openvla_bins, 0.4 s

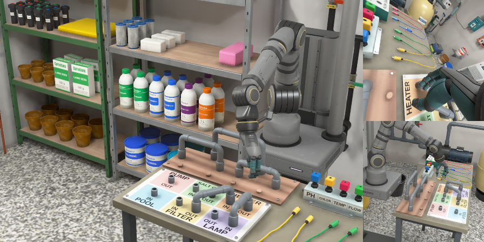R 205 143 1563, -3 82 57, 12 57 -81, 31, tips 12 17 104, 18 61 105, 3 61 105. Base. Camera 1752, 0 -91 -42

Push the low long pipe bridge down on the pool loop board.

138 115 154 128 178 150 98 128 128 128 128 128 128 128 128 128 128 128 128
